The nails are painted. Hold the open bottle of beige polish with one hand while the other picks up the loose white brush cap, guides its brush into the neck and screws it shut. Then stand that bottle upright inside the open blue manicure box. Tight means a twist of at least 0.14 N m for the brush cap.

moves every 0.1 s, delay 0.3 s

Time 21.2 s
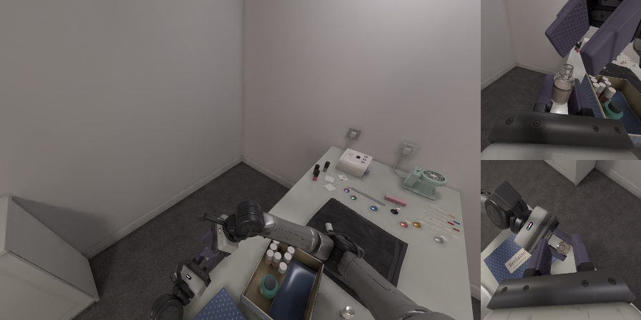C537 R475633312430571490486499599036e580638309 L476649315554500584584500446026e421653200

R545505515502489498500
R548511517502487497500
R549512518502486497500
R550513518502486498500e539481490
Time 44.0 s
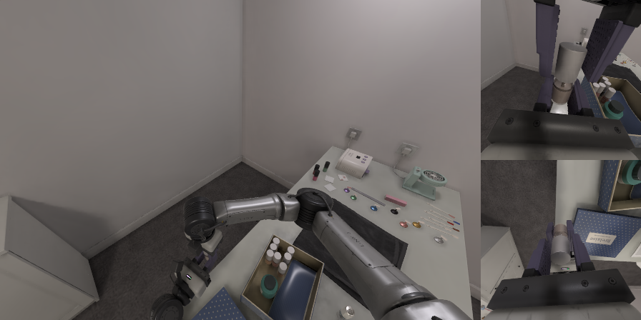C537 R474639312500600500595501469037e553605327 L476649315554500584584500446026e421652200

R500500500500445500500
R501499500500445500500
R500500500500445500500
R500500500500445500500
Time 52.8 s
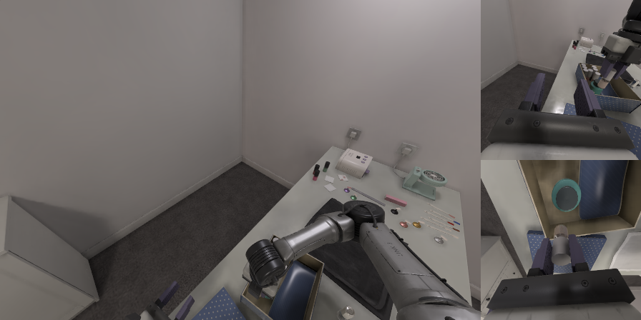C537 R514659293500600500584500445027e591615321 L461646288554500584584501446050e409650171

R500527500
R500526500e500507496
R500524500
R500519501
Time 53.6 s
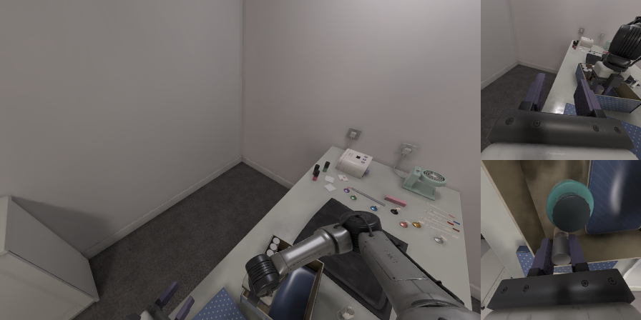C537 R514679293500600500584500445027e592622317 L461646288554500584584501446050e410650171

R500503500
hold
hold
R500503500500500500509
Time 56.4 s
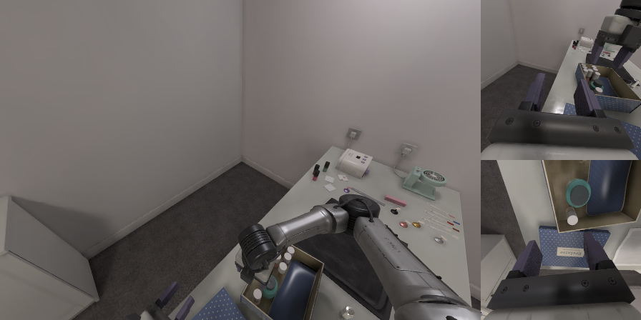C537 R509648298500600501584500445070e586610324 L461646288554500584584501446050e410650171

hold
hold
hold
hold
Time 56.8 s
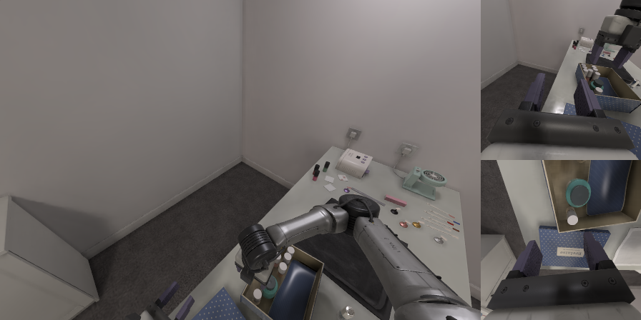C537 R509648298500600500584500445070e586610324 L461646288554500584584501446050e410650171

hold
hold
hold
hold
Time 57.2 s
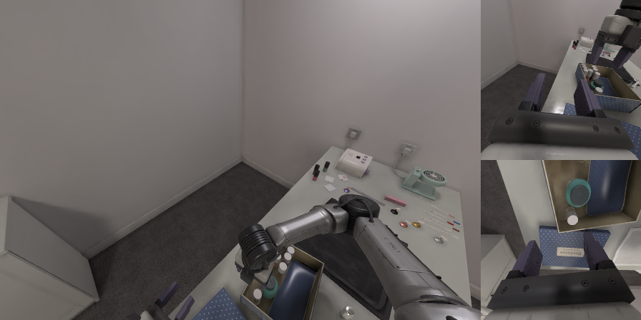C537 R509648298500600500584500445070e586610324 L461646288554500584584501446050e410650171

hold
hold
hold
hold
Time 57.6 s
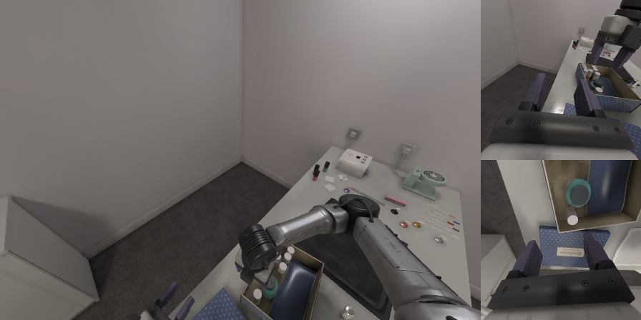C537 R509648298500600500584500445070e586610324 L461646288554500584584501446050e410650171

done
